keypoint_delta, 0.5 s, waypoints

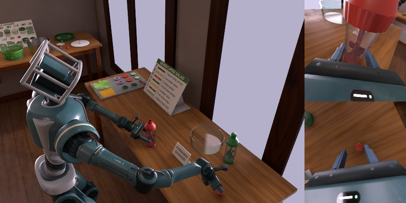R 316 1097 866, 48 87 15, 28 1 -96, 54. L -25 1106 1244, 87 32 -38, -40 1 -92, 58. Base. Camera 1961, -1 55 83, 100 2 0

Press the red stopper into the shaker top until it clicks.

R506512497505500490500498508 L500500500504500509496500491
